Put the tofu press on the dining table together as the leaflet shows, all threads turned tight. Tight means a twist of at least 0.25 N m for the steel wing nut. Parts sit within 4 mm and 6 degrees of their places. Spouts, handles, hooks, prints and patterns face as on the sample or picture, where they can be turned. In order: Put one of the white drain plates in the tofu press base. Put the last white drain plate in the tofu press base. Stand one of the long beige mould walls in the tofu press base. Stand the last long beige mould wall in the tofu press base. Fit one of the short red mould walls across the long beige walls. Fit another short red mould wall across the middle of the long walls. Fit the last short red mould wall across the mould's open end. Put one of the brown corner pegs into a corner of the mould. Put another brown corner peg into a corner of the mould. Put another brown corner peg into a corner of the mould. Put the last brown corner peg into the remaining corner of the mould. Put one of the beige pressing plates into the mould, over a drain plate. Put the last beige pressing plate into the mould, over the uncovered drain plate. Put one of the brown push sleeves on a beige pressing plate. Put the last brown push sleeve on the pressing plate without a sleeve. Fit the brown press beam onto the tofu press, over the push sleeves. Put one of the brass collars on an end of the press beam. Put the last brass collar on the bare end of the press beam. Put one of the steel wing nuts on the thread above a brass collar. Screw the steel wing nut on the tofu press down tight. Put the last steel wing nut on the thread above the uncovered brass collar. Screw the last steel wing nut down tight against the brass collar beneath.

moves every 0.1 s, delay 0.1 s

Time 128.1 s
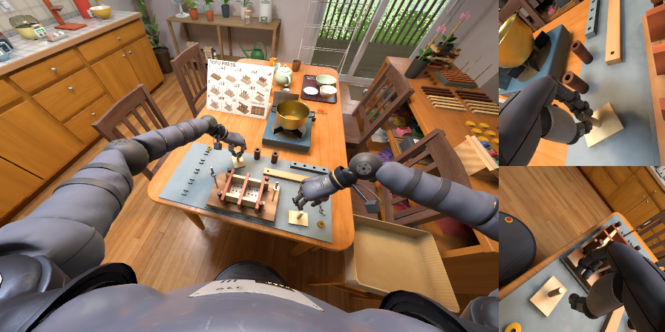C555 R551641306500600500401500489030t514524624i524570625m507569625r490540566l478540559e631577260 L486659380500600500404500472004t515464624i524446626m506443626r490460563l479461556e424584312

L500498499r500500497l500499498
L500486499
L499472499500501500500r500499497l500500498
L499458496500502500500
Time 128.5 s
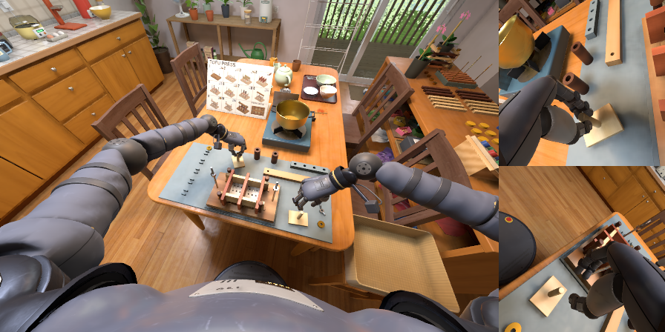C555 R551641306500600500401500489030t514524624i524570625m507569625r490540566l478540559e631577260 L486657379500600500404500472004t514464624i525446626m506443625r490460560l479460554e423583312

L500451491500503500500l500499498e479471501
L500450483500505500500t503485495m499508497r499499498e477469500
L500453475499508500500t503483494i497510496m499509496
L500461466499511500500t503485495i497509496m499508497r499499499l500499499
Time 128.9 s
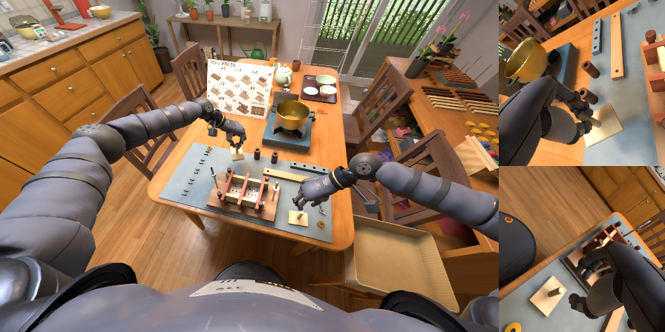C555 R551641306500600500401500489030t514524624i524570625m507569625r490540566l478540559e631577260 L486637375500600501403500477004t514464624i525446626m506443625r490459557l479459552e414572312

L501470459500513500500t503483494i497510496m500509496r500498499
L500481452500515500500t503481493i497510496m500510496e477489489
L500490448499517500500t503480492i497511495m500510495e480494489
L501499447499517500500e483500489
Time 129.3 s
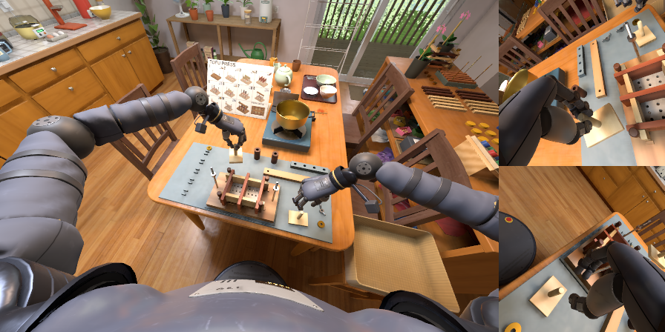C555 R551641306500600500401500489030t514524624i524570625m507569625r490540566l478540559e631577260 L486623358499600501400500496004t514464624i524447626m506443625r490457556l478458551e403565308

L501506450499516500500e486504490
L500514460499513500500e492508493
L500520471499510500500e497510496
R500500500 L501523483499506499500e500510498
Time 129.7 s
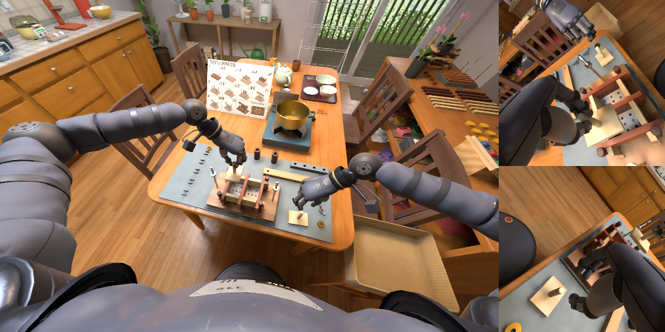C555 R551641306500600500401500489030t514524624i524570625m507569625r490540566l478540559e631577260 L486625337499600501402499519003t514463624i524447625m506443625r490457556l478458551e397566304

L500522493
L500513498
hold
L500500500
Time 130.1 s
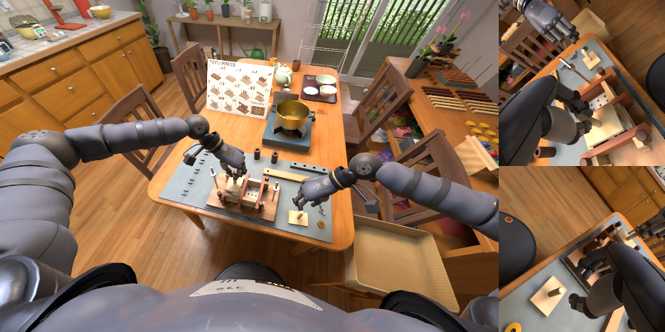C555 R551641306500600500401500489030t514524624i524570625m507569625r490540566l478540559e631577259 L486634332500600500403500524003t514463624i524447625m506443625r490457556l478458551e397569303

hold
L500501500501500501500
L501502499504499503500
L502503498507499504500
L502504498506499503500
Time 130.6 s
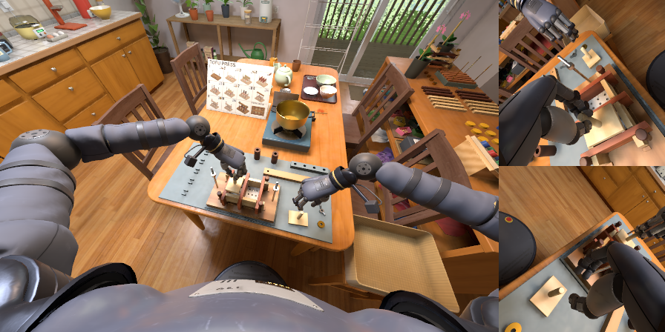C555 R551641306500600500401500489030t514524624i524570625m507569625r490540566l478540559e632577260 L486634332498600503403497524003t514463624i524447625m506443625r490457556l478458551e397569303

L502505498503499502500
L502504498501500501500
L502502497
L502501496
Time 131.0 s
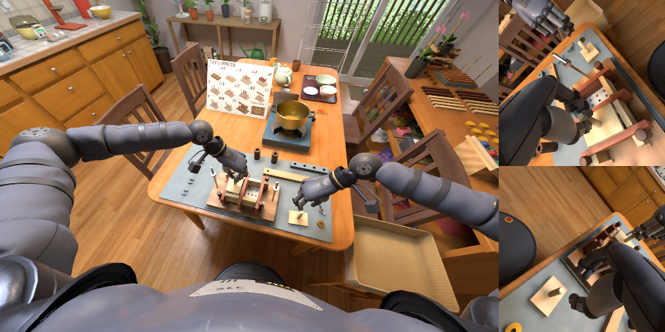C555 R551641306500600500401500489030t514524624i524570625m507569625r490540566l478540559e631577260 L487636332494599508403493523003t514463624i524447625m506443625r490457556l478458551e397568304

L502501496
L500502498499500499500
L498504501498500498500
L497504504496500497500
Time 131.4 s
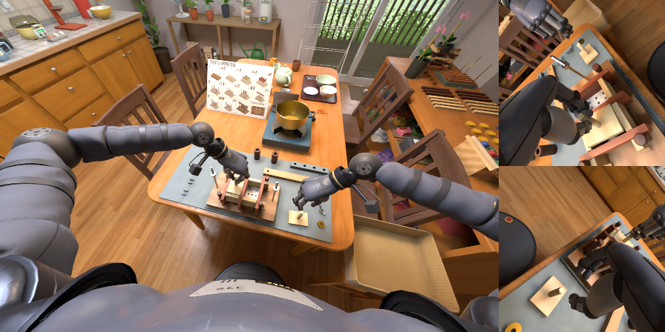C555 R551641306500600500401500489030t514524624i524570625m507569625r490540566l478540559e631577260 L488637330495600508403493523003t514463624i524447625m506443625r490457556l478458551e397569304

L496504505495500496500
Lt504481493m499511494
L499500501499500499500
hold
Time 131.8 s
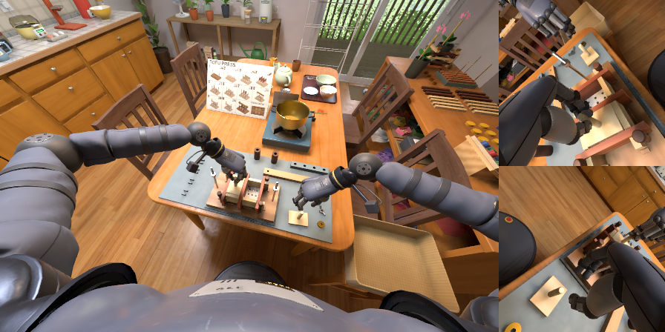C555 R551641306500600500401500489030t514524624i524570625m507569625r490540566l478540559e632577259 L487639332500600503403499523003t514463624i524447625m506443625r490457556l478458551e397572302

hold
L499506501499500499500
L498512501499501498500
L498515501499501498500
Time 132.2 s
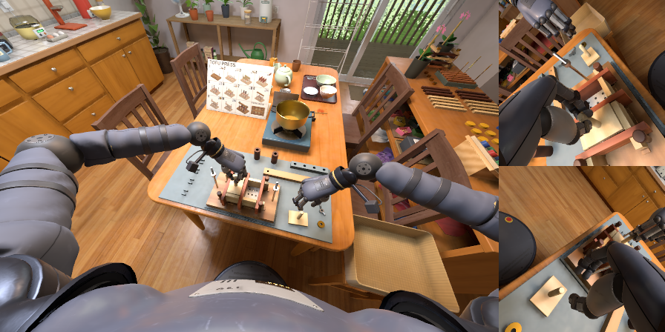C555 R551641306500600500401500489030t514524624i524570625m507569625r490540566l478540559e631577260 L487639332500600502403500523003t515463624i524448625m505443625r490457556l478458551e397572302

L498514501499501498500
L498514501498501498500
L499514501498501498500
L499511501e502504500
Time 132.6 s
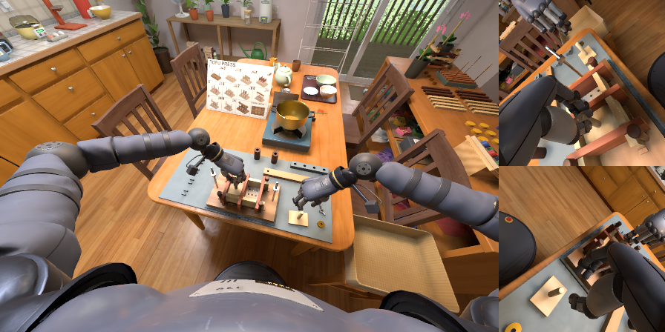C555 R551641306500600500401500489030t514524624i524570625m507569625r490540566l478540559e631577260 L486646332504600499403504525003t515463624i524448625m505443625r490457556l478458551e397577301

L499507500e501500501
hold
L500501499
hold
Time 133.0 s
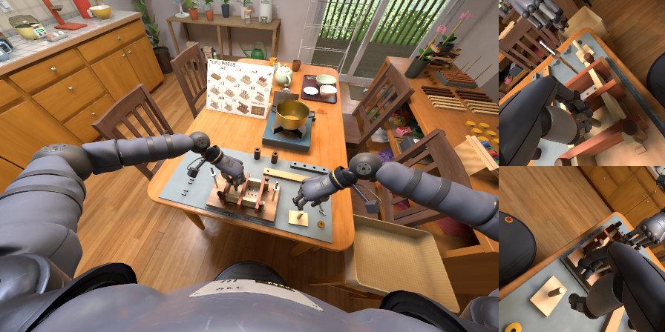C555 R551641306500600500401500489030t514524624i524570625m507569625r490540566l478540559e631577260 L486649332505600499403505525003t515463624i524448625m505443625r490457556l478458551e398578301

hold
R500513500 L500499500t501490497i498505498m500506497
R500526500 Lt500501500i500501500m500501500
R500529500e496508503 L500499500t500502500i500498500m500499500
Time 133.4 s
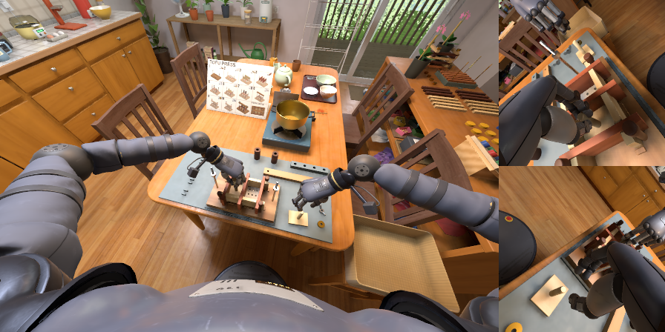C555 R551645306500600500401500489030t514524624i524570625m507569625r490540566l478540559e631578260 L486649332505600499403505525003t515463624i524448625m505443625r490457556l478458551e398578302

R500525500 L500498500t500502500i500497500m500497500
R500514500 L500497500t500503500i500496500m500496500
R500505499 L499495500t501507500i501488500m500492500r500501502l500501501
L500488500t501515500i500483500m501485500r500504503l501502505
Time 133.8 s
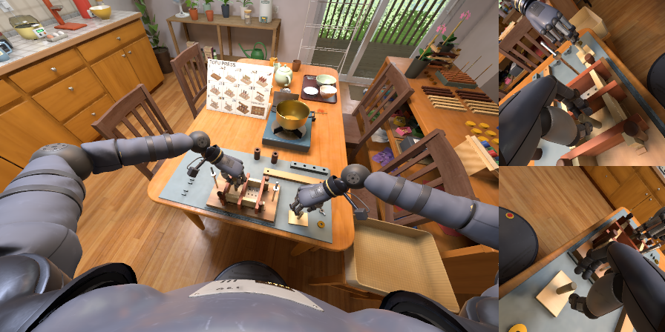C555 R551653306500600500401500489030t514524624i524570625m507569625r490540566l478540559e630582261 L486648332505600499403505525011t514467624i524444625m505439625r490457556l478458551e398578301

L501481502500499500500t501517500i500481500m501483500r500501505l500501503
L504480509500494500500i499486500m501488500r500501503l501501506
L509482518500487500500t500506500r500499505l500501504
L515485531500479501500r500501505
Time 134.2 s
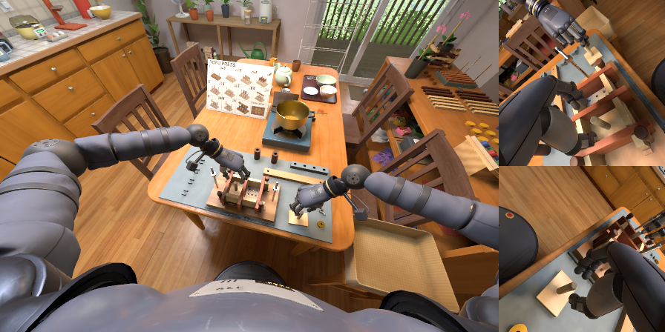C555 R551654306500600500401500489030t514524624i524570625m507569625r490540566l478540559e630582261 L487641335505600499402505519046t515484624i524423625m506422625r490459561l478460556e397575302

L519489540500473501500r500501505l500501502e517487515
L521493544500470501500r500500502
L521496546501469501500r500500501
L521498546501468501500
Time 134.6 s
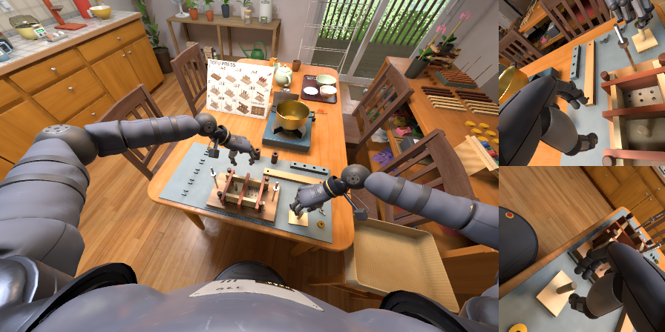C555 R551654306500600500401500489030t514524624i524570625m507569625r490540566l478540559e630582261 L495637353503600500403503478048t515485624i524422625m506421625r490460565l478461559e404570307

L521500546500468501500
L521501546500468501500
L521504546500469502500e543495515
L520507543500471502500
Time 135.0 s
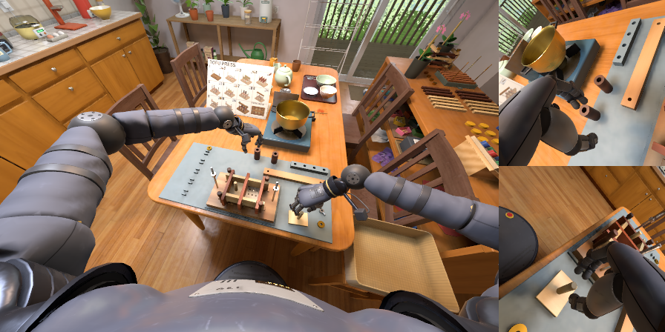C555 R551654306500600500401500489030t514524624i524570625m507569625r490540566l478540559e630582261 L504637373501600500424501435048t515485624i524422625m506421625r490460566l478461559e418567315

L517511537500474501500
L511514525501482501500
L506515514501490501500
L501510506
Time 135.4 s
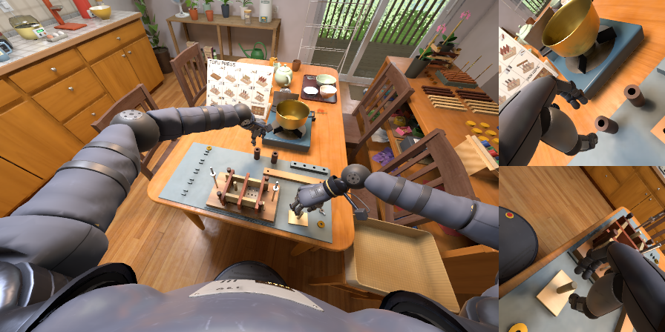C555 R551653306500600500401500489030t514524624i524570625m507569625r490540566l478540559e629581260 L510641387500600500449499414048t515485624i524422625m506421625r490460566l478461559e436569319

L500504501
hold
hold
R500505500t501503500i499496500m500496500
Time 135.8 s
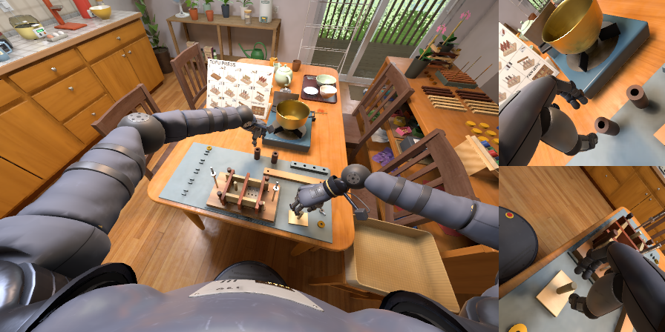C555 R551653306500600500401500489030t514524624i524570625m507569625r490540566l478540559e630581261 L511643388499600500450500413048t515485624i524422625m506421625r490460566l478461559e439570319

R499511500t501504500m500495500
R499513499i500496500m500495500
R499512499t500503500i500496500m500495500
Rt500503500i500496500m500495500
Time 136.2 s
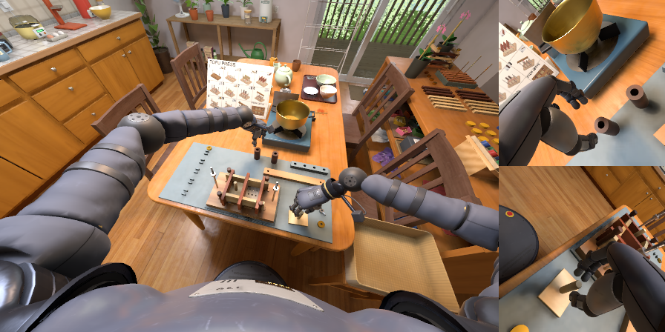C555 R551658306500600500401500489022t515528624i524566625m507564625r490540566l478540559e629583261 L510643388499600500450500413048t515485624i524422625m506421625r490460566l478461559e439571319

R500502500i500496500m500495500
Rt500503500i500495500m500495500
Rt500503500i500495500m500495500
Rt500503500i500495500m500495500
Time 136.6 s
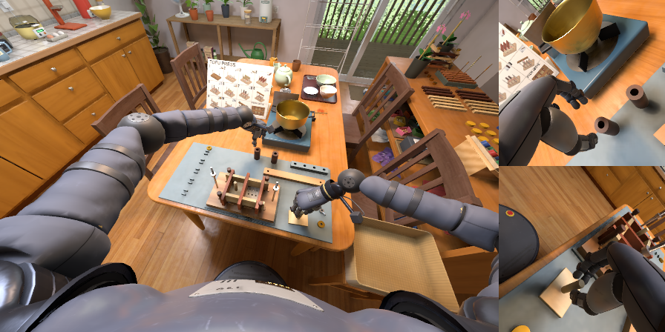C555 R551659306500600500401500489013t515531624i524560625m507558625r490540566l478540559e628584261 L510643388499600500450500413048t515485624i524422625m506421625r490460566l478461559e439571319

Rt500503501i500495500m500494500
Rt500499500i500495500m500499499
Ri500495500
Rt500506498i499498499m499496498
